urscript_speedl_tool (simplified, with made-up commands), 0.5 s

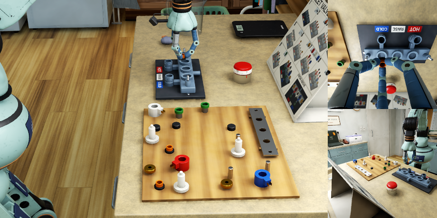R 47 714 1594, 0 100 0, 48 0 88, 12, tips 0 -14 146, 13 8 146, -12 7 146. Base. Camera 1697, -1 50 87, 100 2 0

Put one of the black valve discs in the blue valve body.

speedl(in_tool([0.077, 0.190, 0.031, 0.00, 0.00, 0.02]), a=5)
rq_move(254)
set_thumb([0.000, 0.000, 0.000])
set_index([0.000, 0.000, 0.000])
set_middle([0.000, 0.000, 0.000])
set_base([0.000, 0.000, 0.000])
